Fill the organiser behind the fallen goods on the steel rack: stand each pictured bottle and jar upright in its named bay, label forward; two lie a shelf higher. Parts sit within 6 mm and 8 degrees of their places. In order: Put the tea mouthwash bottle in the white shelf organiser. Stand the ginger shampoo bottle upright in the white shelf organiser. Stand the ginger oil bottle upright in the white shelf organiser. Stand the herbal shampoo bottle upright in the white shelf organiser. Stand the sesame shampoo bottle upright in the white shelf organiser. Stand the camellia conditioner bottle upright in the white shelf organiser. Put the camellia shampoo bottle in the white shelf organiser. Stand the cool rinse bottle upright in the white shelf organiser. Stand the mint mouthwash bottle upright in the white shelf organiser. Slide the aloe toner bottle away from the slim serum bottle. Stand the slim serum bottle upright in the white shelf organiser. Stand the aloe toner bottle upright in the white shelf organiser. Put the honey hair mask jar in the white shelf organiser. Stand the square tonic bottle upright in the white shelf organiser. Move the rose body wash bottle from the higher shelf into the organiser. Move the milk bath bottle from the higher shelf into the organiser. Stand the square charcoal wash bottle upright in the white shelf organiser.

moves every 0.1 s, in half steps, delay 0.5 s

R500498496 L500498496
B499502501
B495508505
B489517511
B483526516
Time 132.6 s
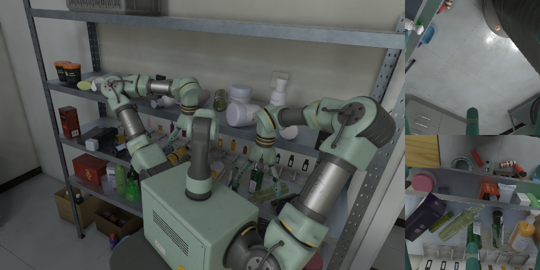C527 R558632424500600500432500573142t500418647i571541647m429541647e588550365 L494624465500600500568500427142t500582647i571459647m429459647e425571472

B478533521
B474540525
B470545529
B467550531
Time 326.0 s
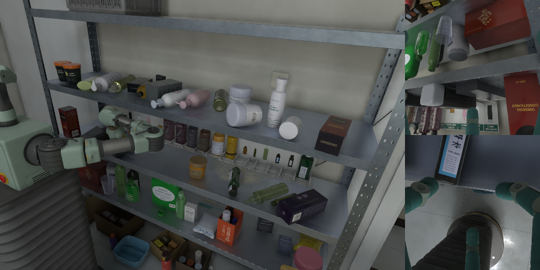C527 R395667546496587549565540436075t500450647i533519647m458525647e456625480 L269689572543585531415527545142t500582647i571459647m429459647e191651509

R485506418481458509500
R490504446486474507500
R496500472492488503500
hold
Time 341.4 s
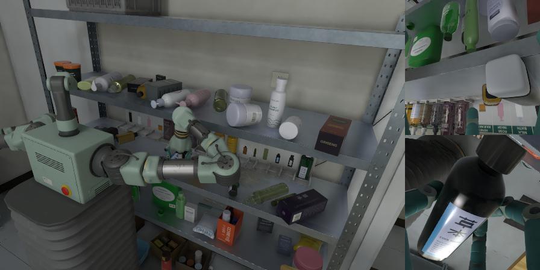C527 R487651476491599515590514459039t500457646i509517640m489518641e528615415 L337689558543585531415527545142t500582647i571459647m429459647e255651497

B500451499
B499457499
B499465499
B500472499
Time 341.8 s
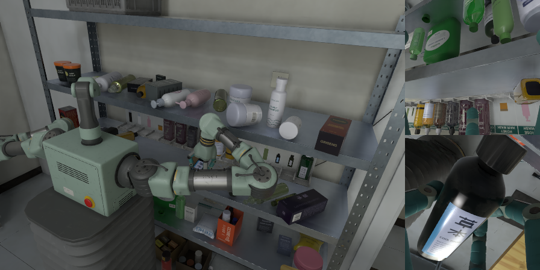C527 R512652463491598515590514458039t500457646i509517640m489518641e553615402 L362689545543585530415526545142t500582647i571459647m429459647e281651484

B500480500
B500487500
hold
Ri488479489
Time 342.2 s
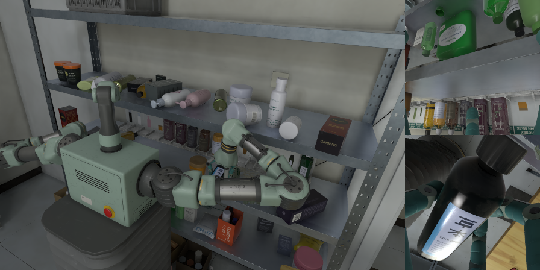C527 R531652453491598515590515458039t500457646i509517640m489518641e572615392 L381689536543585530415526546142t500582647i571459647m429459647e300651475

hold
hold
hold
hold
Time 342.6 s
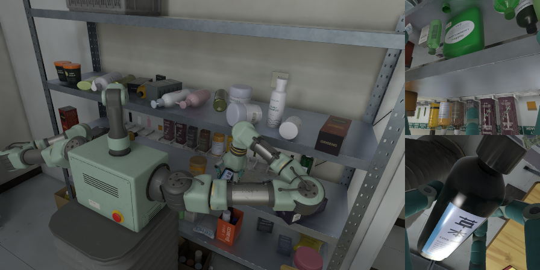C527 R537652450491598515590514458039t500457646i509517640m489518641e580615387 L388689533543585530415526546142t500582647i571459647m429459647e308651471

R507502503501502498500
R513510516504506495500
R528524538509514489500
R541536558513520484500
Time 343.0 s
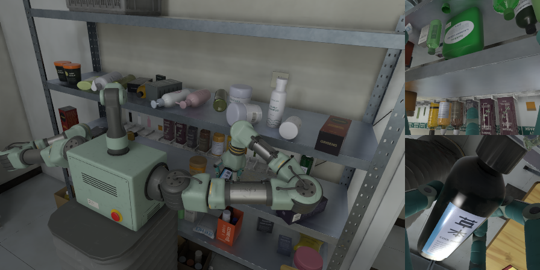C527 R536651450491599515590514458039t500457646i510517640m489518641e580615387 L387689533543585530415527546142t500582647i571459647m429459647e309651471

R553542576519524475500
R560544586525528471500
R564536592533530468500
R567524595538528466500
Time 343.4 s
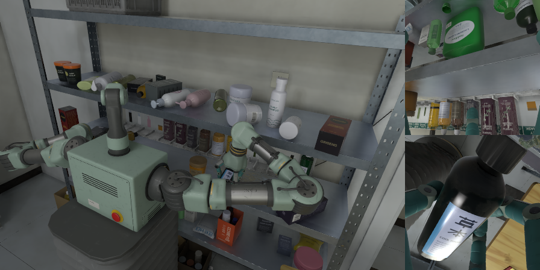C527 R538653452494598516589513456039t500457646i510517640m489518641e581615387 L387689533543585530415526546142t500582647i571459647m429459647e309651471

R568512598541524465500
R569506598543522464500
R571502599545520465500
R571500599547516465500m515477486
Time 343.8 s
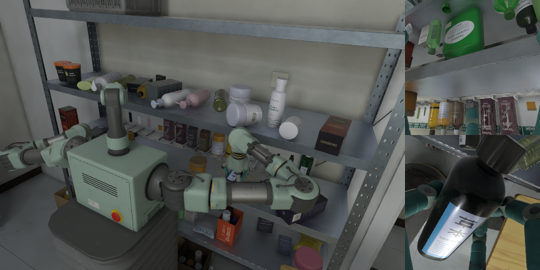C527 R549661466512596527582506444039t500457646i510517640m489518641e582619393 L387689533543585530415527546142t500582647i571459647m429459647e309651471

R574498598546512467500
R577500597544508467500e496548526
R580502594544504468500
R583504591542498468500
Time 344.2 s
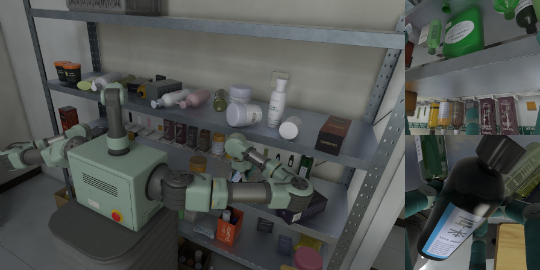C527 R562664485536581545574504433039t500457646i510517640m489518641e582625401 L387689533543585530415527546142t500582647i571459647m429459647e309651471

R587506588539494469500
R590508585535490469500
R593510582532488470500
R594510581529484473500
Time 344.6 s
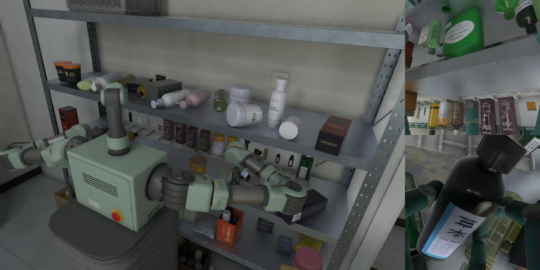C527 R576665503555558561570509429039t500457646i509517640m489517641e581634407 L387689533543585530415527546142t500582647i571459647m429459647e309651471

R597510579523480475500
R598510576516476476500
R595516572509476478500e485514557
R589522567503478482500e480512570
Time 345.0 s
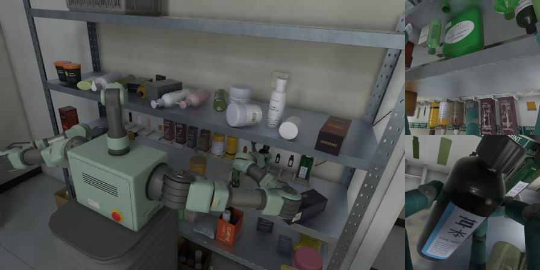C527 R594667522561528574575511435039t500457646i509517640m489517641e580644411 L387689533543585530415527546142t500582647i571459647m429459647e309651471

R572522561498484488500e475516576
R555518551497490492500i489478490e472518573
R532512537497494497500e475518559
R517504522
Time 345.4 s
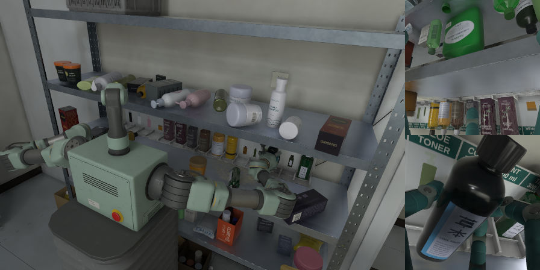C527 R609669535555512583583507444039t500457646i509517640m489517641e578647416 L387689533543585530415527546142t500582647i571459647m429459647e309651470

hold
hold
hold
hold
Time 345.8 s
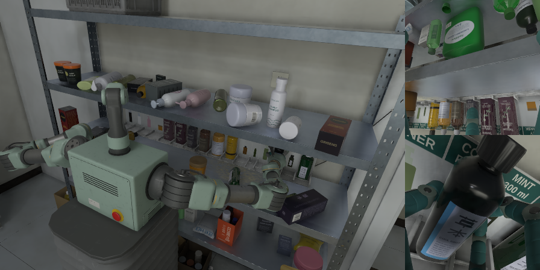C527 R622674546547509588588500453039t500457646i509517640m489517640e574650428 L387689533543585530415527546142t500582647i571459647m429459647e309651470

hold
hold
R499494497
R498494499
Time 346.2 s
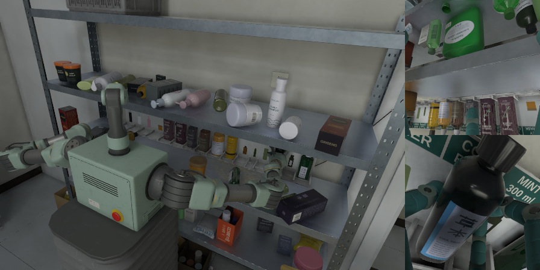C527 R623675549546509588588500453039t500457646i509517640m489517640e572652432 L387689533543585530415527546142t500582647i571459647m429459647e309652470

R496496498502502501500
R494500500
R494506500
R494506498
R497508497
R497508497
R497510497
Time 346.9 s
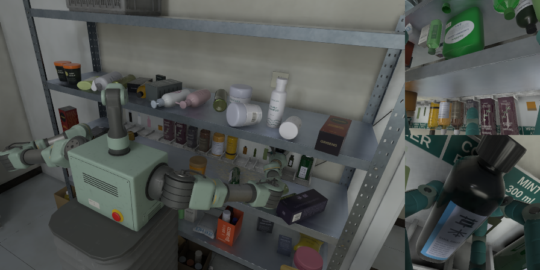C527 R623675549547509588588500453039t500457646i509517640m489517640e572652432 L387689533543585530415527546142t500582647i571459647m429459647e309651470

R499508497
R500508496
R499508497
R497506497
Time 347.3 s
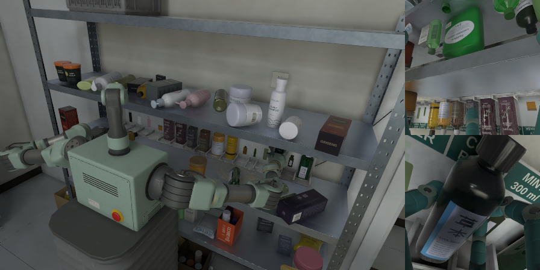C527 R623676549547509588588500453039t500457646i509517640m489517640e571654433 L387689533543585530415527546142t500582647i571459647m429459647e309651470

R497502497
hold
R499494497
R499494497
